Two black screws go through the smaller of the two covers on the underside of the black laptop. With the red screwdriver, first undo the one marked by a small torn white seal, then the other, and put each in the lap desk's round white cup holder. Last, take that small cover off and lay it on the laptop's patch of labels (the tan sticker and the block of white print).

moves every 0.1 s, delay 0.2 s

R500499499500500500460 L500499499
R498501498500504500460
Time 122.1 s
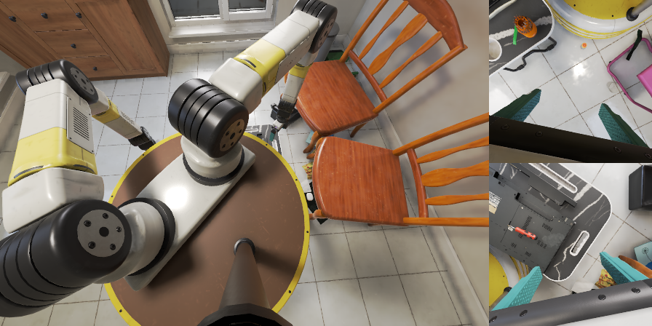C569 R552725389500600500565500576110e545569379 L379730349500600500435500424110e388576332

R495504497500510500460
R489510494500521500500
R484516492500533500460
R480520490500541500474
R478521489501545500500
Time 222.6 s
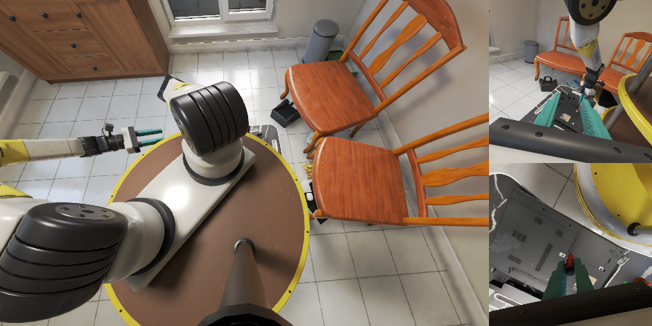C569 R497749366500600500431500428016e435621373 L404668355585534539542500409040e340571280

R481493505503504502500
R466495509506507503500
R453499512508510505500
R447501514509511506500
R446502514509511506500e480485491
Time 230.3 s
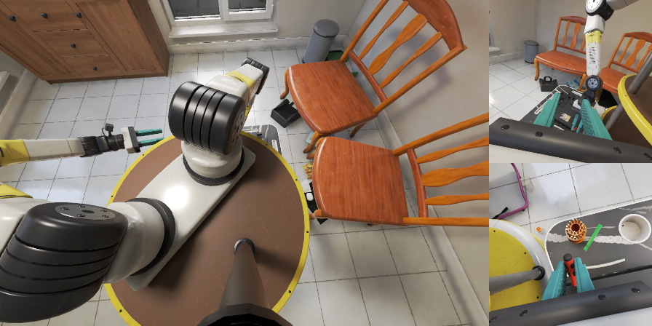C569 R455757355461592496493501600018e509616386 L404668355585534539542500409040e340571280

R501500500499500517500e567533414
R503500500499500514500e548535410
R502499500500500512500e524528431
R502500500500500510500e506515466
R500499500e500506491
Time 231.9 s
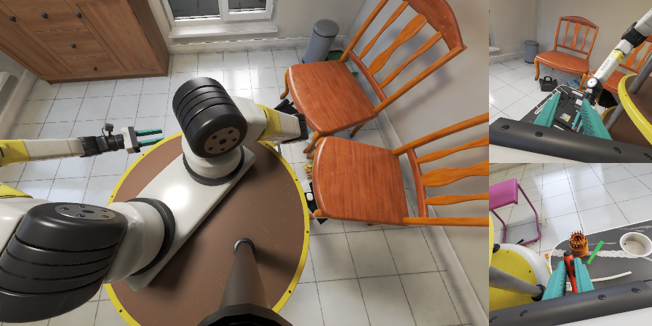C569 R455757355430571494492500600016e547635339 L404668355585534539542500409040e340571280

R500499500
hold
R501500500
R502501500
R502501500
R502502500e499500502
R503502500e499500502
R504503500501500500500e499501500
hold
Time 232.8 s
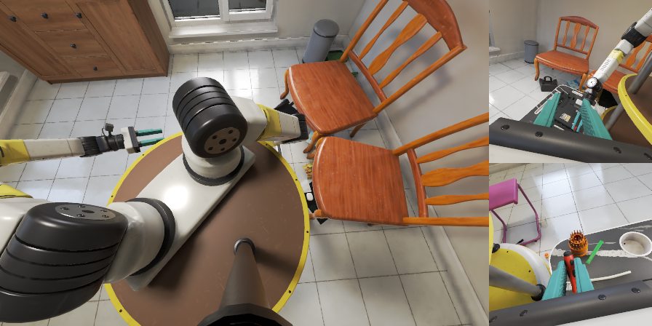C569 R456757355430571494492501600016e547635339 L404668355585534539542500409040e340571280

R502500500
R503500500
R503501500500500499500
R500505499500500493500
R497509499501500486500
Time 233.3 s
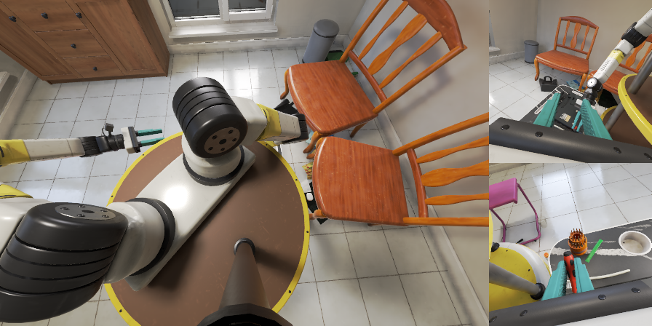C569 R457757355429570495492500600016e547635339 L404668355585534539542500409040e340571280

R497511499501500484500
R497511499501500484500
R497511499502500485500
R497511499502500485500
R498511500501500485500
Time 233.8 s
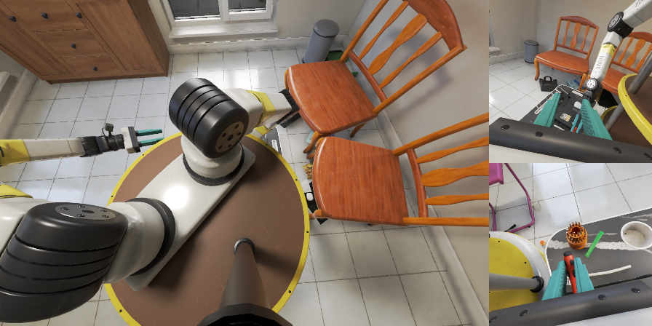C569 R455761355447585496492500600016e534627364 L404668355585534539542500409040e340571280

R498510500501500487500
R499508500501500490500
R499505500501499493500
hold
R499499500
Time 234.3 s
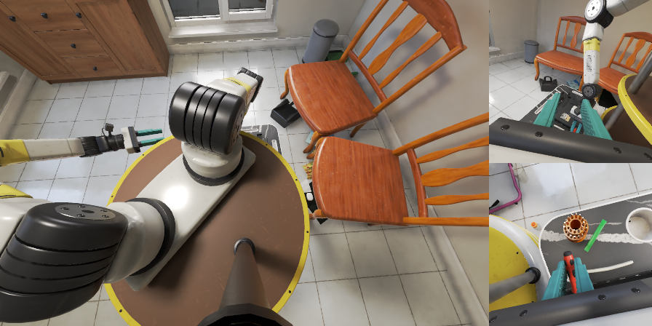C569 R454767355471596498493500600016e502623384 L404668355585534539542500409040e340571280

R498497499
R497495498500500503500
R497492499500500506500
R498489499499500510500
R500486499498500514500
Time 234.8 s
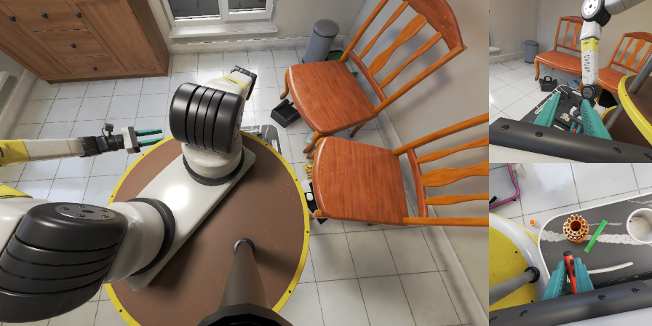C569 R453766355473596498492500600016e499622385 L404668355585534539542500409040e340571280

R503484500499500515500
R503489500500500510500
hold
hold
R500499500
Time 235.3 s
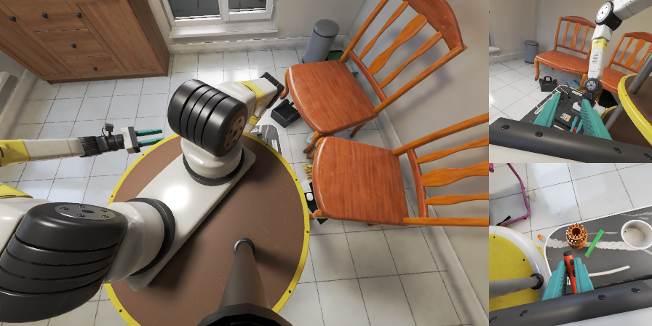C569 R453760355454589497492500600016e524623375 L404668355585534539542500409040e340571280

R500499500500500501500
R501498499499500504500
R503496499499500508500
R505493500499500512500
R508492501499500515500
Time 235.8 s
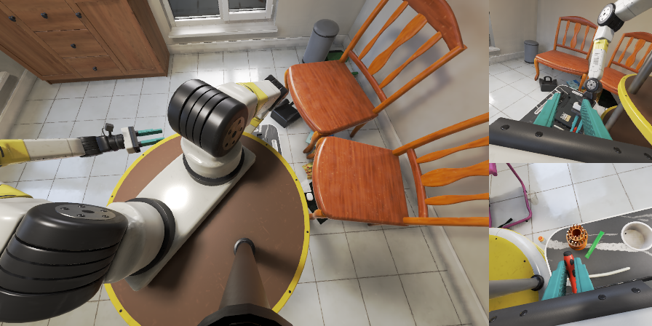C569 R453760355451587496492500600016e528624372 L404668355585534539542500409040e340571280

R510492501499500517500e542524423
R511492500499500518500e524521435
R509491499498500517500e507513467
R507491500498501516500e498506494
R505495502500501511500e494503506
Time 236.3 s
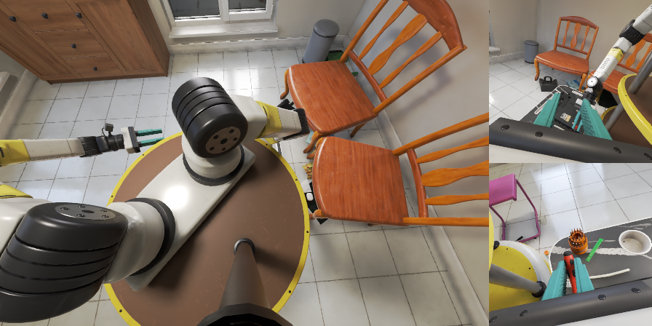C569 R457756355430571494492500600016e548633340 L404668355585534539542500409040e340571280

R503499501501500506500e494502508
R501501500e494501507
R501502500e496501506
R501502499e496501505
R501502499e497500504
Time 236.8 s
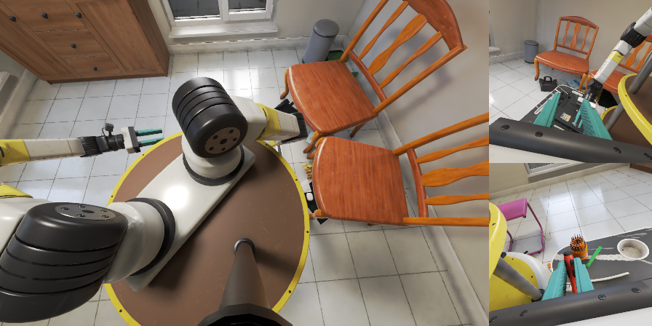C569 R460754355418557494492500600016e546635340 L404668355585534539542500409040e340571280

R502501500
hold
hold
R502501500
hold
